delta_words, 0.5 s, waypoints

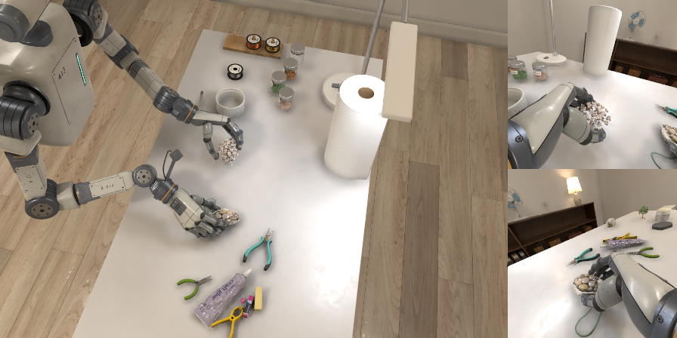R -47 1253 783, 76 63 17, 33 -15 -93, 42, tips 15 18 125, 21 75 126, 4 76 126, -12 72 122, -26 75 109. L -30 1229 991, 39 66 -64, -90 15 -40, 54, tips 15 -9 125, 21 -77 126, 4 -78 125, -12 -78 122, -28 -90 109. Camera 1280, 3 80 60, 100 -4 0

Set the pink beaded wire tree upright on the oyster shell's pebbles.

R left 1 down 4 away 2 tipaway 1 close 15t500508499i500496500m500497499r499497500l498499500 L right 0 close 5t500497500i500502500m500502500r499505500l500500500
